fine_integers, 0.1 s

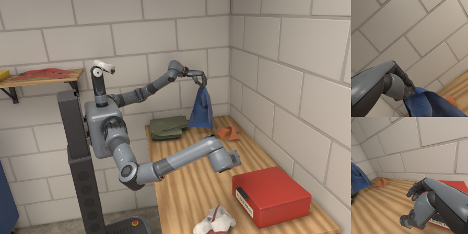R 457 -543 224, 0 77 -64, 100 0 1, 50, tips 17 13 123, 27 80 125, 6 80 124, -16 80 121. L 696 80 375, 41 -12 -90, -87 23 -43, 0, tips 15 -40 124, 23 -46 123, 6 -53 126, -13 -48 121. Base. Camera -79 -1425 844, 33 87 -37, 92 -38 -6
45687,-54301,22425,-16980,-17071,-7987,5011,1654,1343,12345,2657,8002,12461,560,8006,12436,-1557,8028,12084,69574,8030,37458,-17259,22455,-5181,0,1473,-4008,12386,2336,-4569,12322,560,-5287,12607,-1264,-4786,12096,0,0,0

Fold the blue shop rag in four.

45683,-54277,22435,-16980,-17067,-7986,5033,1661,1322,12344,2612,8023,12461,560,8011,12432,-1516,8068,12086,67724,4080,39776,-16280,23017,-5602,0,2364,-8179,9975,2140,-2517,11147,560,-3694,11756,-1312,-4821,12091,2,0,-1
